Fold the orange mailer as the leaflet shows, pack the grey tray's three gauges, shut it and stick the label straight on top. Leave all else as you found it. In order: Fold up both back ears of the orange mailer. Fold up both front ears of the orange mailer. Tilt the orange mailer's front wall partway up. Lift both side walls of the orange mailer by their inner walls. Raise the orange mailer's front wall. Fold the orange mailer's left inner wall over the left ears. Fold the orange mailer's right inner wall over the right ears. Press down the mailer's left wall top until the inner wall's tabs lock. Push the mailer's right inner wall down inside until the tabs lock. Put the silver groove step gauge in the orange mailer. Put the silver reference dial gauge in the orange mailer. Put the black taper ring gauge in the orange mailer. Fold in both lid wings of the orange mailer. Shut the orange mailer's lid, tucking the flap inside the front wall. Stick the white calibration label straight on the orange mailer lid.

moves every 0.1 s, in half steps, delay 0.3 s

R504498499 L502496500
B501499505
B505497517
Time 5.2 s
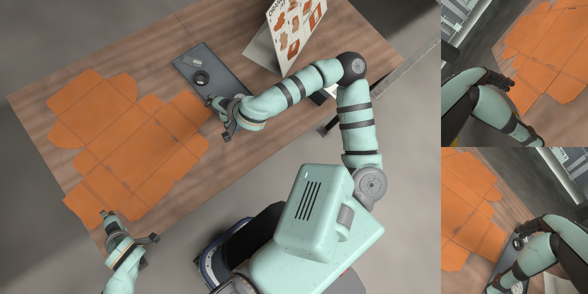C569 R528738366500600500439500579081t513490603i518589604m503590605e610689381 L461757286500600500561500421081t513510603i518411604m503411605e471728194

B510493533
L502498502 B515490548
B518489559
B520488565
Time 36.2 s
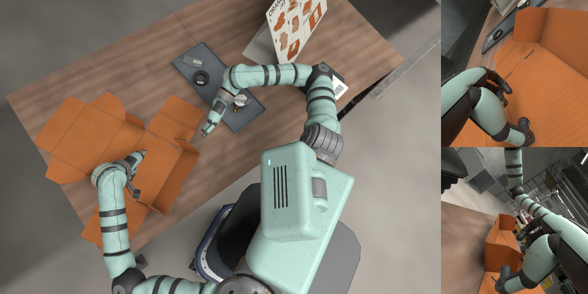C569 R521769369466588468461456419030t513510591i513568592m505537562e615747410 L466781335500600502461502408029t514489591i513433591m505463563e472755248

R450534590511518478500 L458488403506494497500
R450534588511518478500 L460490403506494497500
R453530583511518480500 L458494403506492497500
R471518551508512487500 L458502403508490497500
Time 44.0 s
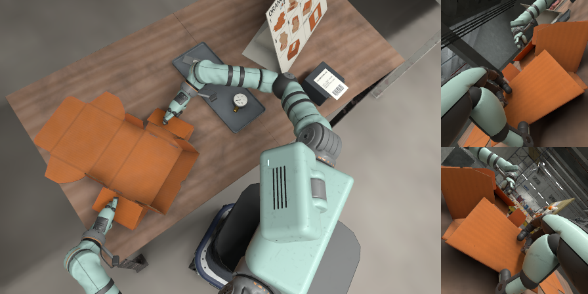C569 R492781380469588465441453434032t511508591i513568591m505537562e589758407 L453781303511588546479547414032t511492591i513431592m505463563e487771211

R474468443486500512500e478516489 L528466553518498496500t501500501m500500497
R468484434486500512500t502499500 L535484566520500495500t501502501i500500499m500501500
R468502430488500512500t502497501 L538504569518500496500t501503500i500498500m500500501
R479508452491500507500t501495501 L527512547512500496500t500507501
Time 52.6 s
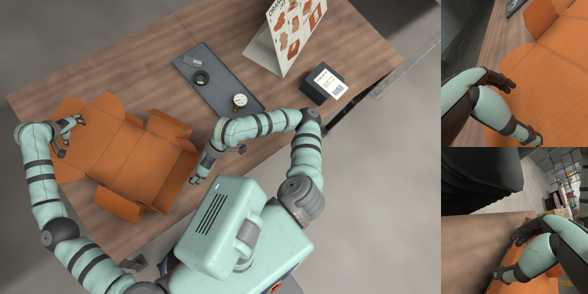C569 R515774330475596511455499411048t513509605i518570605m504570606e602749370 L413784366500600500455500411078t513506604i518416605m504415605e427744278

R474514445e456540478
R491502479
hold
hold
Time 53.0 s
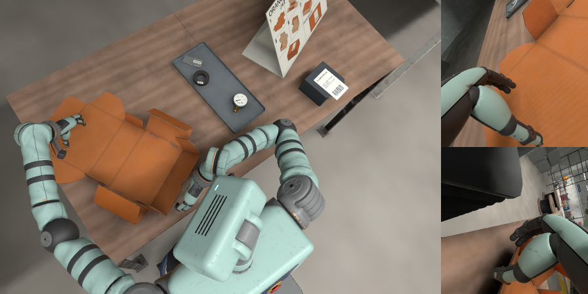C569 R505780312468594512456497410048t513509605i518570605m504570606e586763365 L413784365500600500455500411078t513506604i518416605m504415605e427744278

hold
hold
hold
R502500498
hold
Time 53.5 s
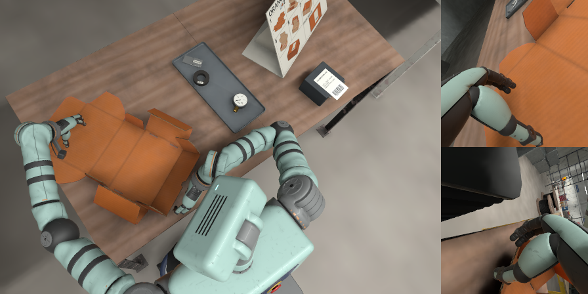C569 R505781311468594512456496410048t513509605i518570605m504570606e584765364 L413784365500600500455500411078t513506604i518416605m504415605e427744278

hold
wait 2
Le494482503
Le488468500
Le488464500
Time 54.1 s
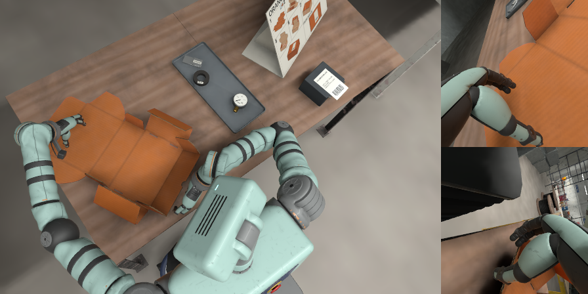C569 R505781311468594512456496410048t513509605i518570605m504570606e584765364 L413784365500600500455500411078t513506604i518416605m504415605e427744278

L502496498e490466501
Le493466505
Le497468506
hold
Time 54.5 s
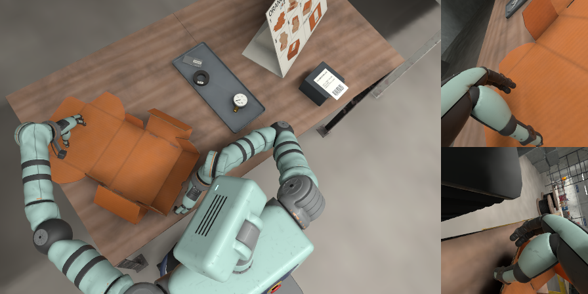C569 R505781311468594512456496410048t513509605i518570605m504570606e584765364 L413784365500600500455500411078t513506604i518416605m504415605e424739277

hold
hold
hold
R498514500506498513500 L499522496
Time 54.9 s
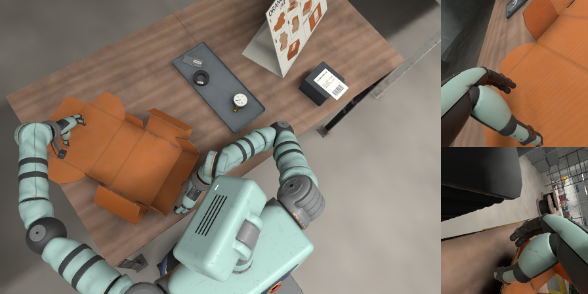C569 R505781311468594512456496410048t513509605i518570605m504570606e584765364 L413784365500600500455500411078t513506604i518416605m504415605e423732277

R494528503512498525500 L499544494500498500500
R485518508514500526500 L503542495
R475498512511500523500 L504528497
R472478514506500513500 L501514496
R468466517503500506500
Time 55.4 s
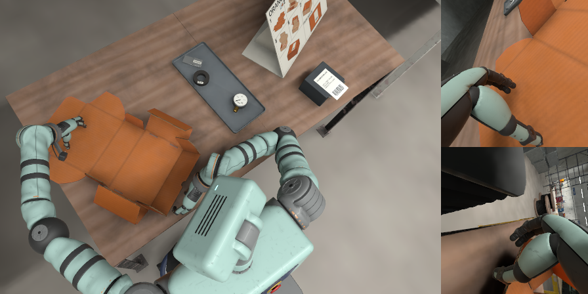C569 R504784311459590515457496410048t513509605i518570605m504570606e588770360 L413789365500600500455500411078t513506604i518416605m504415605e424735277

R464458517
R462452517
R458440520500500498500e443458528
R453430525497502496500m499500500e436448531
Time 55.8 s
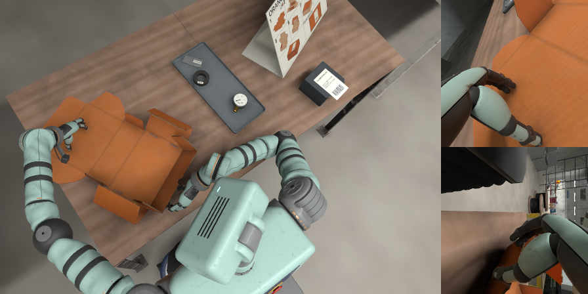C569 R498781314449584520458496409048t513509605i518570605m504570605e586770360 L413791365500600501456501410078t512506604i518416605m503415605e424737277

R445430528497502494500e435440529
R440436531497500492500e434438521 Lm500499502
R434440533497500492500m498500500e437442513
R428448536495502493500
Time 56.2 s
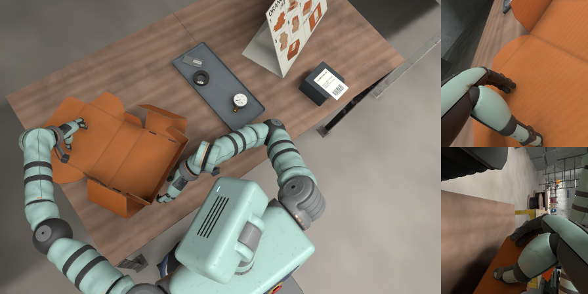C569 R489768319451585520457496410048t513509605i518570605m504570605e574761366 L413791365500600501456501410078t513506604i518416605m503416604e424737277

R423460539495502491500
R419472542497502490500
R417478542497502490500m499501500
R415484542494502489500
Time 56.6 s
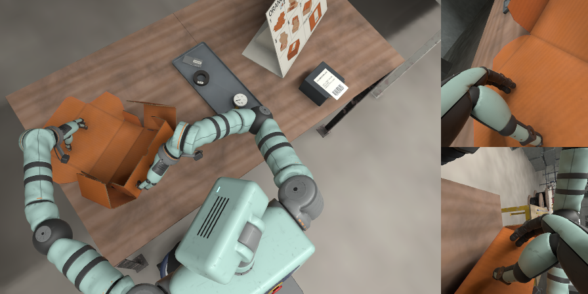C569 R475755325456588517458496410048t513509605i518570605m503569605e560748370 L413791365500600502456502410078t513506604i518416605m504415605e424737277

R415496542494500489500
R415508544494500489500
R417516544494502489500m501500501
R423518539494502489500 Lm499499501
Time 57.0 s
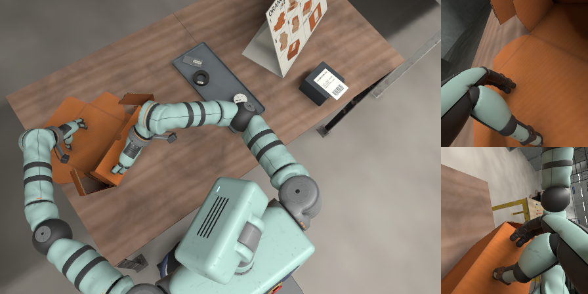C569 R458750334464592513457496410048t513509605i518570605m502570605e546738367 L413791365501600502456502410078t513506604i518416605m504416605e424737277

R453516525 L502514498
Rm501499500
hold
R501506504500500500500
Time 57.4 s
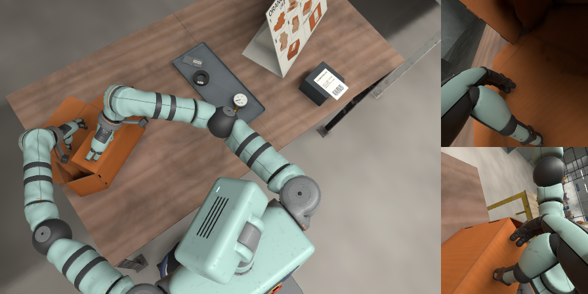C569 R441751343473596508457496410049t513509605i518570605m503570606e529730357 L413791365501600502456502410078t513506604i518416605m504415605e424737277

Rt499500500 Lm499498501
Lt500499500
R500506502500502500500 Lt500498500
R504504499506510497500
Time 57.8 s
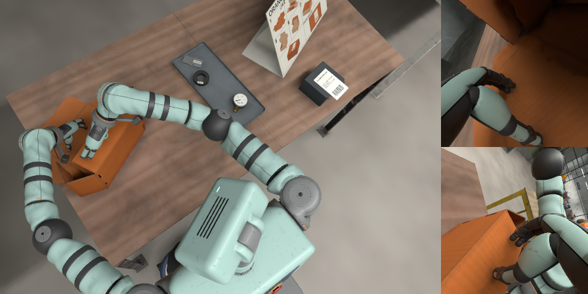C569 R439752343474596509456496410048t513509605i518570605m504569606e527729355 L413791365501600502455502411078t513506604i518416605m504416605e424737277

R508502497511518494500 Lt500497500
R511502494509528495500 Lt500496501
R513504494504534497500 L502506498
R513506494500536500500 L504472501
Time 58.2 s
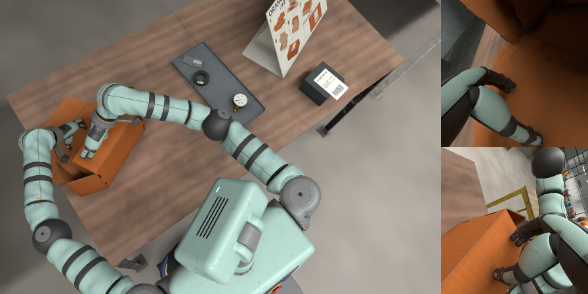C569 R439752343475596511453498412048t512509605i518570605m504569606e528729355 L413791365501600502455502411078t513506604i518416605m504415605e424737277

R513506492500536500500 L505434505e492458503
R517506492500534502500 L502412500498496500500t500501500m500501500
R519506491497532505500 L500418486497494496500t500503500m501502499
R515508494490528512500i500499500 L487450463496486486500
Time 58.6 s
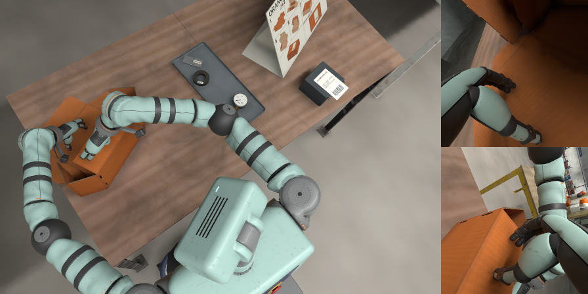C569 R441752342480596520434502425048t512509605i518570605m504569606e532729360 L413790365501600501455501411076t513503605i518416605m503414606e424736277

R512512496484520518500 L472484445495478478500t500502500
R508514499490510514500 L465502436494474475500
R504520501t503500500 L463504435494474475500
L461504435496474474500
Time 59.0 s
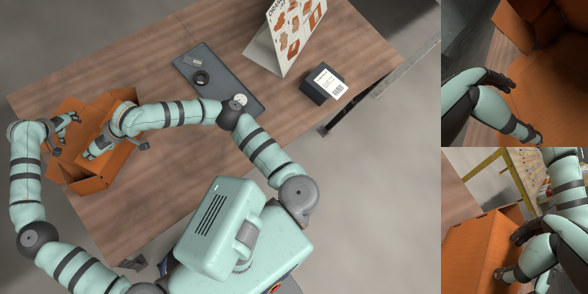C569 R444752340481596520418496443048t512509605i518570605m504569606e538730364 L412774362505600499461501408077t513505605i518416605m503415605e419727272

Rt506500501 L461504437494474475500
Rt508500501 L463502437494474475500e485498450
Rt509500501 L465504434494474475500
Rt509500501 L470504433494474475500
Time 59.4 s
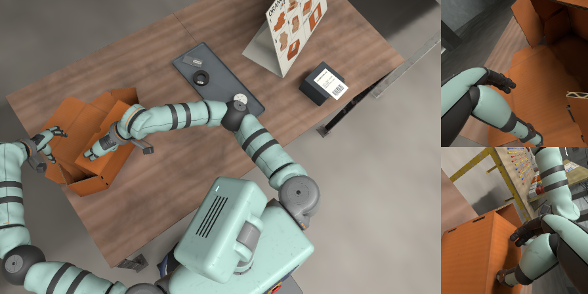C569 R444752340476595518416489446048t508509604i518570605m504569606e540733365 L404775348524597499480504402078t513506605i518416605m504416605e413729258

Rt510500501 L480502430497472476500
Rt511500501 L501500423499470480500e495500404
L523498416502468484500
Rt511500501 L536498414502468486500
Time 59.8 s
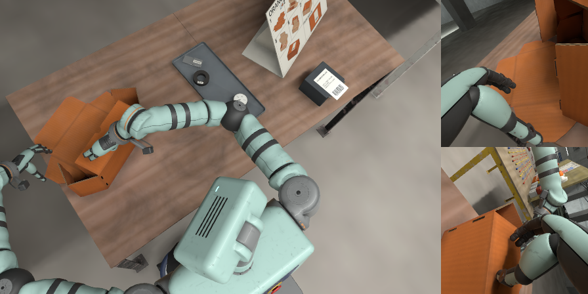C569 R444752340476595518416489446048t509509604i518570605m504569606e540733365 L397776333542591502501501400077t513506605i518416605m504416605e410729245

Rt512501501 L547500419502472486500
Rt513501501 L568498440503482490500
Rt513501501 L581498460501492496500
Rt513501501 L556498482
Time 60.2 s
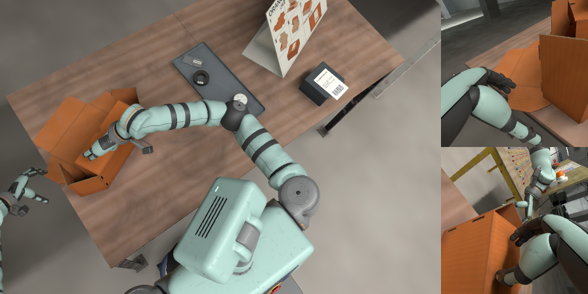C569 R444752340477596518416490446048t509509604i518570605m504569606e540733365 L400776316551585514525501403077t513506605i518416605m504416605e410725221

Rt513501501
L502500502
Rt513502500
hold
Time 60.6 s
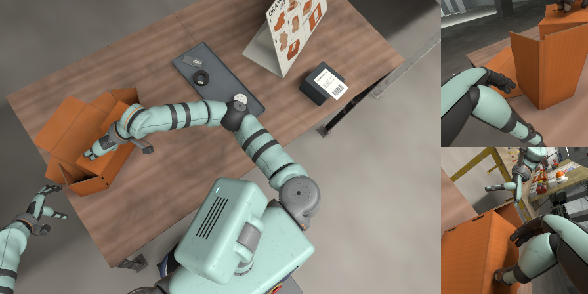C569 R445752340477596518416490446048t511509605i518570605m504569606e540733365 L414776306553582520534501406077t513506605i518416605m504416605e413716209

hold
hold
L501498504
hold
hold
